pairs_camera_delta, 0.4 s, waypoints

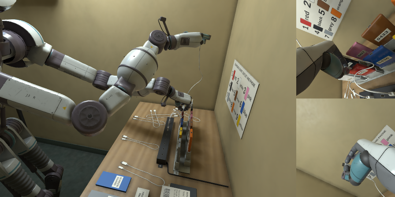R 268 -312 858, 63 -32 71, 78 29 -56, 2, tips 23 42 132, 27 73 136, 9 56 78. L 226 66 1091, 17 57 80, -99 10 13, 0, tips 21 -47 153, 25 -69 155, 9 -56 78. Base. Camera 718, 2 -90 -44

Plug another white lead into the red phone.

R: position x=+0 y=+0 z=+0 grip=-2 thumb thumb_x=+2 thumb_y=+7 thumb_z=-3 index index_x=+1 index_y=-7 index_z=-4 middle middle_x=+0 middle_y=+0 middle_z=+0 | L: position x=-1 y=+5 z=-3 rotation rx=+9.7 ry=+1.4 rz=-2.4 grip=+1 thumb thumb_x=+1 thumb_y=-14 thumb_z=-4 index index_x=+2 index_y=+14 index_z=-5 middle middle_x=+0 middle_y=+0 middle_z=+0 | base forward=+0 left=+0 turn_left=+0.0
